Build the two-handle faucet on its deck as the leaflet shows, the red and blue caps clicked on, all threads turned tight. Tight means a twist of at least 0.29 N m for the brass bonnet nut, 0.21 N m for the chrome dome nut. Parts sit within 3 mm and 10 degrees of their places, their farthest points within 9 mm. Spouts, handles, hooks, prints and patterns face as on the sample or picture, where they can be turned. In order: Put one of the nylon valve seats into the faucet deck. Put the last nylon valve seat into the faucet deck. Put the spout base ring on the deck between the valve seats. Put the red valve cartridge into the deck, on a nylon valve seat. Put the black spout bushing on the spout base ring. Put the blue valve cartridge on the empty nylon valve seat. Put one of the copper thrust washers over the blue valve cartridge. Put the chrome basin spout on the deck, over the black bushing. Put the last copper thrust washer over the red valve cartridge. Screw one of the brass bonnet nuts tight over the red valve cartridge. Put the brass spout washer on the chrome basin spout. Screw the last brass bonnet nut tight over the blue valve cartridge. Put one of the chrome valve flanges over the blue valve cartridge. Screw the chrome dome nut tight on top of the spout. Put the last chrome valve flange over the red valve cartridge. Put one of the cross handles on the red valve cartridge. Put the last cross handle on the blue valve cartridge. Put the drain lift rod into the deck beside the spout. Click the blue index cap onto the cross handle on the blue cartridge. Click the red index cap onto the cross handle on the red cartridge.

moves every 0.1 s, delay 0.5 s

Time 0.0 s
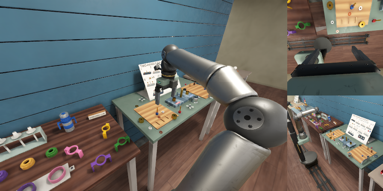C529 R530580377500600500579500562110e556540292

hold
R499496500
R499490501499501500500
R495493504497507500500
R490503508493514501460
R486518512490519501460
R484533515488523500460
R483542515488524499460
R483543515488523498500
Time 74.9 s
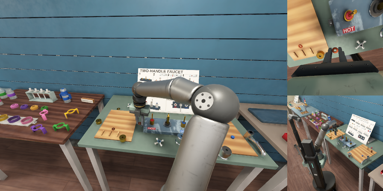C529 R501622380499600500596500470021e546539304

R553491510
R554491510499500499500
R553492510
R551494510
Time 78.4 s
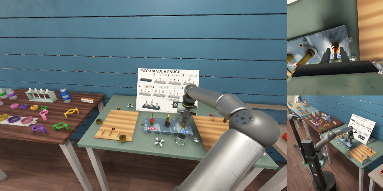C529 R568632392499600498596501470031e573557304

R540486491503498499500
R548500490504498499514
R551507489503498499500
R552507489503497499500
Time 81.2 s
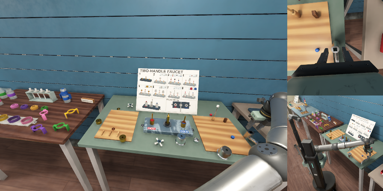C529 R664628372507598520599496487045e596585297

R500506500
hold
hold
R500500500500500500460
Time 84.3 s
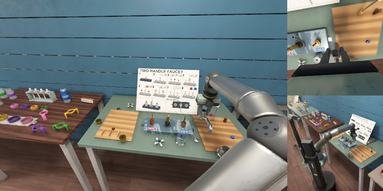C529 R585609387503600507598498482033e571550294

R453496509497501501500
R461504507497501501500
R476510505
R490511501
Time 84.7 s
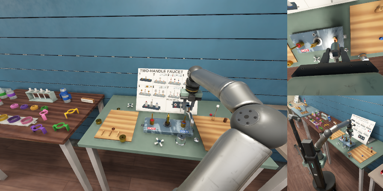C529 R562603392502600503598499481033e564547300

R498506500
hold
R500499500
hold
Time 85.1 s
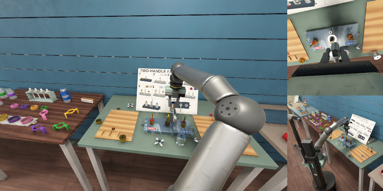C529 R543603395500600500598500480033e559547307

R500500499499500500500
R500506500
R500513500499499500500
R500516500
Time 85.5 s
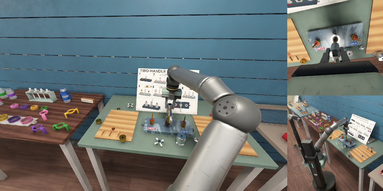C529 R542606396500600500598500480033e559547307

R500515499498499500500
R500512499
R500508500
R500504500
hold
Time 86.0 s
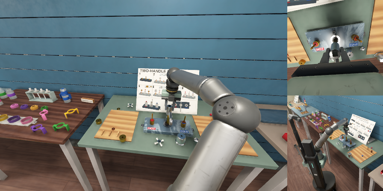C529 R542611396500600499598500481033e560548308

hold
R500502500500500500500
R500503499501500500500
R500512499
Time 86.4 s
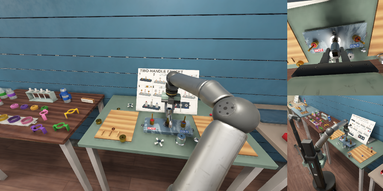C529 R542615396500600498598500482033e561549309

R500523500
R500530500
R500532500
R500527500
R500521500
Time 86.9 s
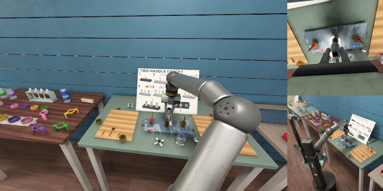C529 R542616396500600500598500482033e561549308

R500518500
R500518500
R500517500
R500520500
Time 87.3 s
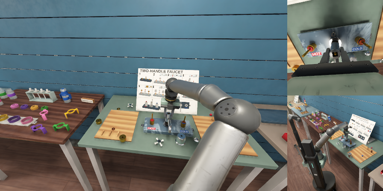C529 R542625396500600499598500482033e563551310

R500521500
hold
hold
R500510500e499501501
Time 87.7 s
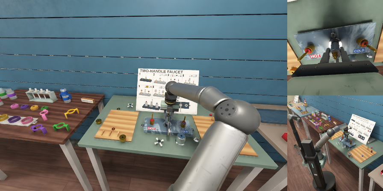C529 R542629396500600500598500482033e564552311

R500502500499500500510e498498500
R500500500e499499501
Re499499502
hold
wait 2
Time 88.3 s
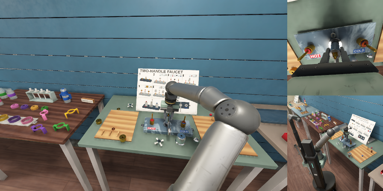C529 R542628396500600500598500482033e564552310

R500492500
R500481500
R500466500
R497458500
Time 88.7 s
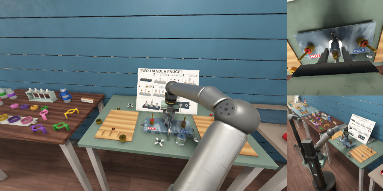C529 R542629395500600499598500482043e564552310

R484463499
R470476498500499500500
R458494498
R451508497500499500491
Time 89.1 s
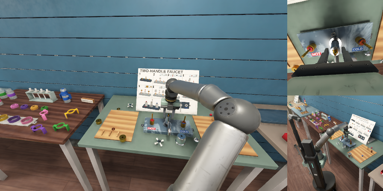C529 R542620396500600499598500482043e562550308

R448515497
R448515497
R448515497500499500500
R448515497
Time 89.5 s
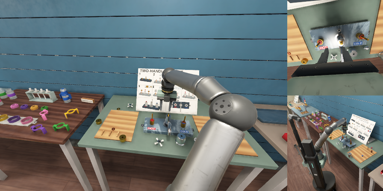C529 R530609395500600500598500483043e556546309

R448515497500499501500
R448515498
R448515498501499500500
R448515497
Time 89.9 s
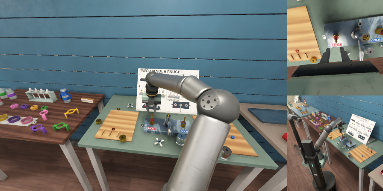C529 R507616394500600499599499484034e548545315

R449515497500499500500
R448514497
R448515497
R451517497501499501500
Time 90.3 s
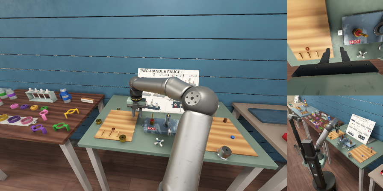C529 R484622393500600500599500485034e540547323

R461523498
R473527498500499500500
R486523500
R495516500
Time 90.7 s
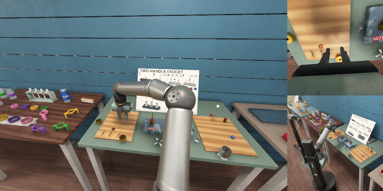C529 R461629391501600500599499486034e528552333

R500508500
hold
hold
hold
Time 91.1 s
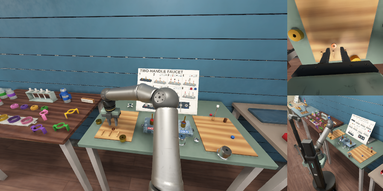C529 R449639391501600500599499487034e520557340

R499506500
R499512500
R500513500
R501510500
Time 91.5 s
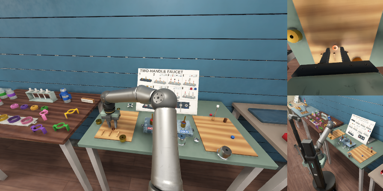C529 R448641391500600500599500487034e520558341

R500506500
hold
hold
R500500500500500500493
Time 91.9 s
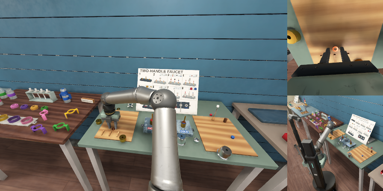C529 R448645391500600500599500487034e520560342

hold
R500500500500500500493
hold
R500500500500500500493
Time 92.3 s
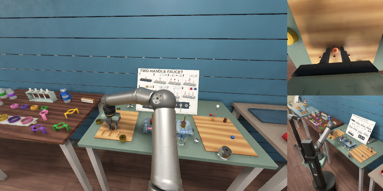C529 R448647391500600500599500487034e519560343

hold
hold
hold
R501493500
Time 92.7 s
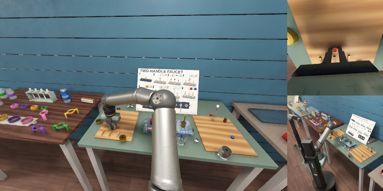C529 R448647391500600500599500487021e519560343

R503484500
R512473502
R521467503e512484483
R532469504
R540475505
R546481506
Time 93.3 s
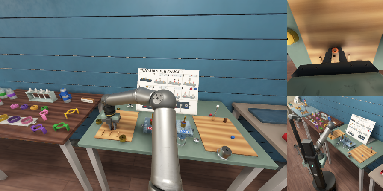C529 R448645391500600500599500487021e520559341

R547485506
R548486506
R548486506
R548486506
